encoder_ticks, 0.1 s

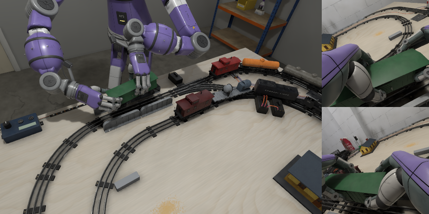R joints 100 5 -135 47 -148 -56 -55, 495 124 109, -64 64 -44, 67 74 9, 46, tips 15 14 124, 21 76 125, 4 75 125, -13 74 122. L joints 51 44 -50 133 11 -109 99, 436 182 118, 19 -10 -98, -74 -67 -8, 47, tips 15 -15 124, 21 -77 125, 4 -76 125, -12 -76 122. Torso joints 486. Camera 1046 378 642, -71 -10 -70, -20 98 7
3183,2101,517,2579,366,1405,1418,46,15,14,124,21,76,125,4,75,125,-13,74,122,2631,2543,1477,3560,2173,803,3170,47,15,-15,124,21,-77,125,4,-76,125,-12,-76,122,486

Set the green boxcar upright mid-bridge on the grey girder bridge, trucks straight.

3183,2101,517,2579,366,1405,1419,32,15,23,123,21,72,125,4,72,125,-13,72,121,2632,2543,1477,3561,2173,802,3170,32,16,-43,118,21,-61,122,4,-69,123,-12,-72,121,486
